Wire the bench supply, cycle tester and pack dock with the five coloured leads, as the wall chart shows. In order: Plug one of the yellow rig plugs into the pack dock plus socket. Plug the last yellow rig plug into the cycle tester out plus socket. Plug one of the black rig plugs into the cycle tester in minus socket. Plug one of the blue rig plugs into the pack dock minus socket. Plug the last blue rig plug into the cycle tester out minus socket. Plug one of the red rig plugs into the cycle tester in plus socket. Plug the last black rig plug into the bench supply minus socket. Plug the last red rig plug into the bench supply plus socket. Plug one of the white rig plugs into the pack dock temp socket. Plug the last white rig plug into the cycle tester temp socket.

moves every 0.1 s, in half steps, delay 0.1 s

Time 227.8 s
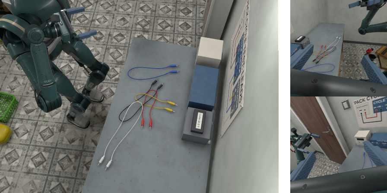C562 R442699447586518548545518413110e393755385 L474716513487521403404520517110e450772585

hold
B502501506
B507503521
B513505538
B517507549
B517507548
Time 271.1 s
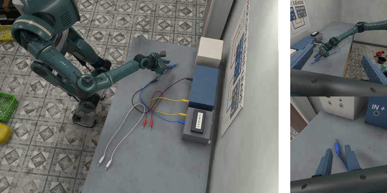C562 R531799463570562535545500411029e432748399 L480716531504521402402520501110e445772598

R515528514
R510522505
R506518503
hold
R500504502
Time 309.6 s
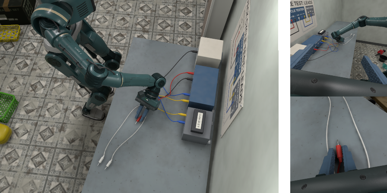C562 R487806385457565438418500557019e445736405 L498716547503521402402520501110e463771613

R502502502502500498500
R502502502502500498481
hold
hold
hold
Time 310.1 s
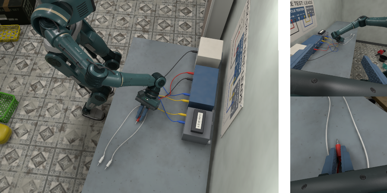C562 R487806385457566438418500557011e445736405 L498716547503521402402520501110e463772613

hold
hold
R502490502
R505476507
R510452517500496500500
R517436530500488500500
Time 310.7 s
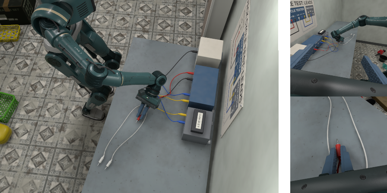C562 R488801387458566438417500556011e445734404 L498716547503521402402520501110e463772613

R529434547500474500500e508458501
R540442562500460502500e515450510
R547450573498452502500e524448519
R551456576498450500500
R550462578500448500500
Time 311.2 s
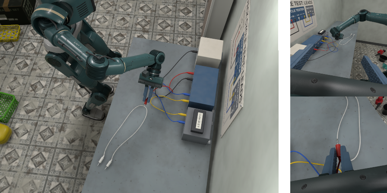C562 R499786404483566426402500522011e449722407 L498716547503521402402520501110e463772613

R552468580502448500500
R552476580500448500500
R552482580500448500500
R552488582500446500500
R550494584500446500500
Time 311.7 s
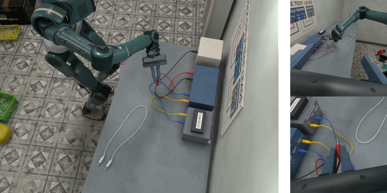C562 R513779426520566428404500472011e454717413 L498716547503521402402520501110e463772613

R550500584500448500500e519486528
R552504584500448500500
R551510586500446500500
R547518587502446500500
R547526589502448500500
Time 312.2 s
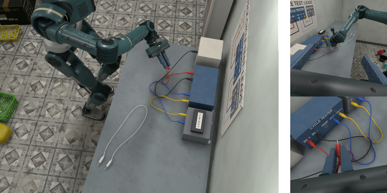C562 R526781449552566446429499430011e459716421 L498716547503521402402520501110e463772613

R547530589500448500500
R547538587500446498500e517514530
R546542583500448498500
R545538567500458500500
R547534547502468500500
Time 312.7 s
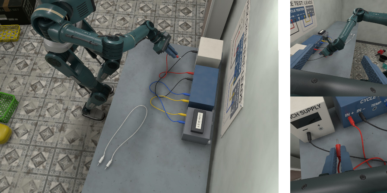C562 R539791472571566476468499405011e464721429 L498716547503521402402520501110e463771613

R550528523502480500500
R550522503
R541514494500498500500
R531510491
R517504494
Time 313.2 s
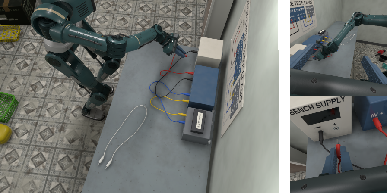C562 R550796475573566483477500403011e465725433 L498716547503521402402520501110e463771613

hold
hold
hold
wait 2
R498500498
hold
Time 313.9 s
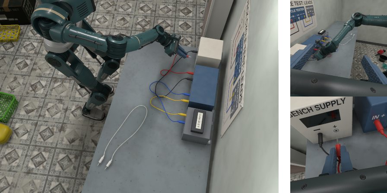C562 R551796474573566483477500403011e466726434 L498716547503521402402520501110e463772613

hold
hold
R504500498
R510500497
R514502497
R519502496
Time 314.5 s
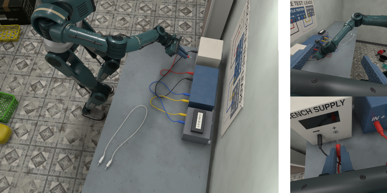C562 R552796474573566483477500403011e466726434 L498716547503521402402520501110e463772613

R519500496
R517500496
R517500496e505496513
R517500496e505498513
R514498497
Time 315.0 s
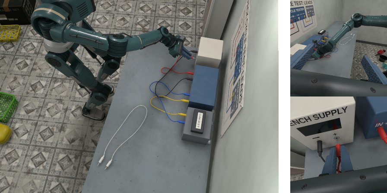C562 R557797472573566483477500403011e467727437 L498716547503521402402520501110e463772613

R510500497
R506500499500502498500
hold
hold
R506500497
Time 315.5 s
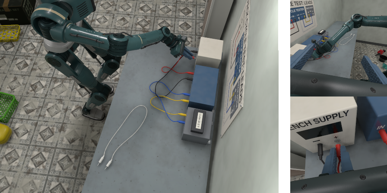C562 R559797472573566482476500403011e467727438 L498716547503521402402520501110e463771613

R511500495
R517498494
R521498494
R519500494
R521500494
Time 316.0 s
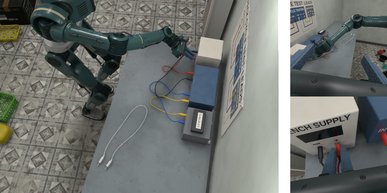C562 R561797472573567482476500403011e467728439 L498716547503521402402520501110e463771613

hold
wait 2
R508500497
R504498496
R502498498
R500498500
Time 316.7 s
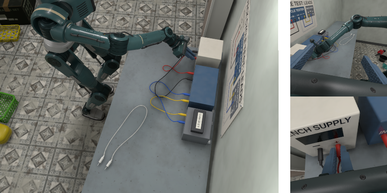C562 R562797472573566483477500403011e467728440 L498716547503521402402520501110e463771613

hold
R498498500
hold
hold
R498498500500500500514
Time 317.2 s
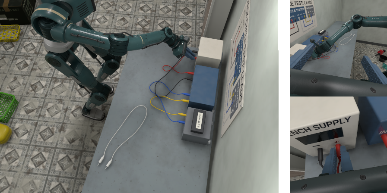C562 R562797472573566483477500403011e467728439 L499716547503521402402520501110e463771613

hold
R500500500
hold
R498500500
R492490501
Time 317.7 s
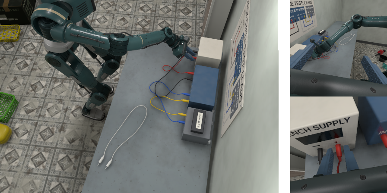C562 R562797471573566483477501403025e467728439 L498716547503521402402520501110e463771613

R484478502
R470462503500502500500
R454452497500504500504
R446460476500512500500e484456460
R443476452500520500500
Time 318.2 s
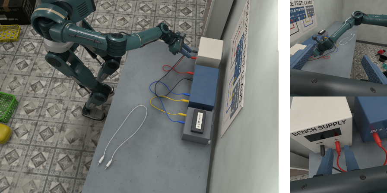C562 R555789472573566482475500403029e466722433 L498716547503521402402520501110e463771613

R439494425500528500500
R433502407500536500500
R428508396500540500500e469492447
R428508396500540500500
R426508396500540500500
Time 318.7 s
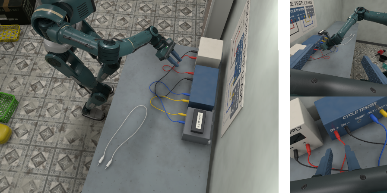C562 R538786451566565463450501413029e459717420 L498716547503521402402520501110e463772613

R424510396498540500500
R424510396498540500500e459500452
R422510395500540502500e458496455
R424506398500540500500
R424506398500540500500
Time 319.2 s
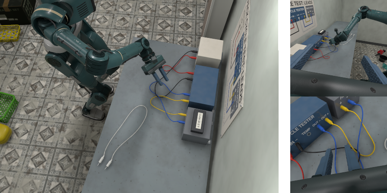C562 R517788423548565441423501437029e447717406 L498716547503521402402520501110e463771613

R424508400500538500500
R424508402498540500500e451502465
R426508402498540502500e449500467
R426506402500538502500e443502466
R423506404500538500500e445504470
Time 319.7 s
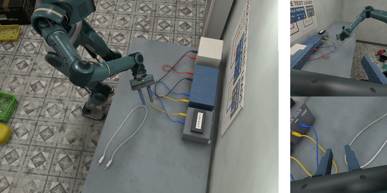C562 R495790393521565427404500473029e430718392 L498716547503521402402520501110e463771613

R421506403498540500500e446506474
R423508406500538500500e444506476
R423506404500538500500
R423506406500540500500
R423506406498540502500
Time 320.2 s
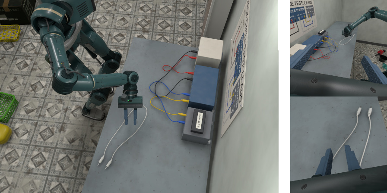C562 R476792369496565424400501505029e417719387 L498716547503521402402520501110e463771613

R425506408498538502500
R427506410500536500500
R434504421500532500500
R444504436500528500500
R464502456500518500500
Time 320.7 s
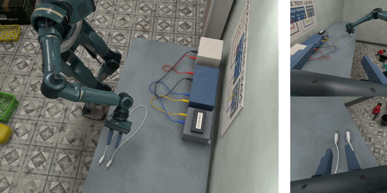C562 R456793345470564429408500540029e407722384 L498716547503521402402520501110e463771613

R479500474500510500500
R489500489498506500500
hold
hold
hold
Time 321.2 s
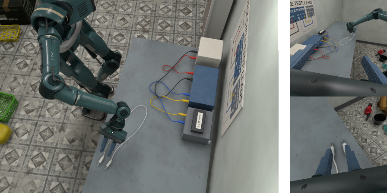C562 R450794338462564433413500549029e406723384 L498716547503521402402520501110e463771613

hold
hold
R502500500
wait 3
R506502497
R513506491500504500500
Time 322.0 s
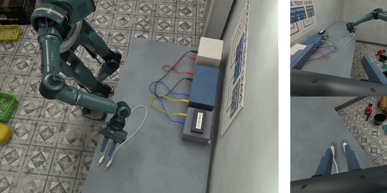C562 R451794338462564433413500549029e406723384 L498716547503521402402520501110e463771613

R520514484500506500500
R522520478500508502500
R512528477
R500534478500502500500
R492534481
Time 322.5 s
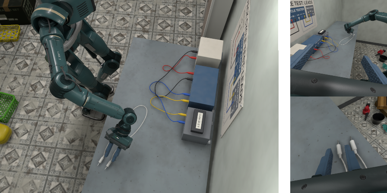C562 R455800332458563435415499553029e416727386 L498716547503521402402520501110e463771613

R493530487
R495526491
R498520496
hold
R500502500
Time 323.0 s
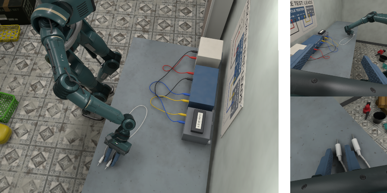C562 R453806330458563434415500553029e417729387 L498716547503521402402520501110e463771613

hold
R498502500502500500471
hold
R498502500
hold
hold
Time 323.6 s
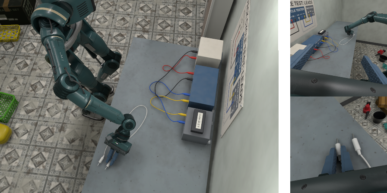C562 R454806330458564435415499553011e418729387 L498716547503521402402520501110e463771613

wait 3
R502490502
R506474505500500500500
R519452510500494500500
R530438517500484500500
R544444525500468500500
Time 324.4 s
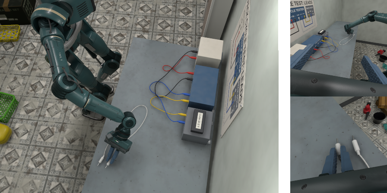C562 R456799332461564434413499550011e414725386 L498716547503521402402520501110e463771613

R555458528498454500500
R559470530498446500500
R559476532500446500500
R561482534500446500500
R563484535500444500500
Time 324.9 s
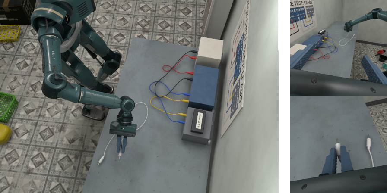C562 R470789339490563423401499513011e407722384 L498716547503521402402520501110e463771613

R561488534500446500500
R561492536500446500500e480492498 Le502500500
R560496538500444500500e484492498
R560498540500444500500
R558502540502446500500
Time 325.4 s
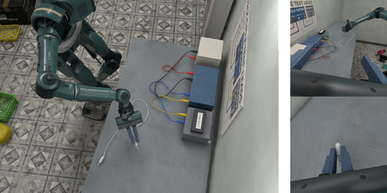C562 R486787349529563429408499461011e402720383 L498716547503521402402520501110e463772613

R558508540502446500500
R558510542500444500500
R558514542500446500500
R556518544500446500500e510510499
R556522544502446500500e516512500
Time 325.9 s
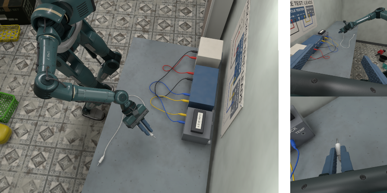C562 R502789361561564453439499421011e401721383 L498716547503521402402520501110e463771613

R557524536502452500500e529510507
R559524528500460500500e543508508
R557522516500474500500
R554518502500486500500
R545512495e547506515
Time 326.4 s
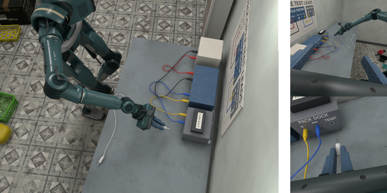C562 R518795370574564481475500403011e411723385 L498716547503521402402520501110e463771613

R533506493e529510511
R515504495500500500500
R504500496
hold
R500500500
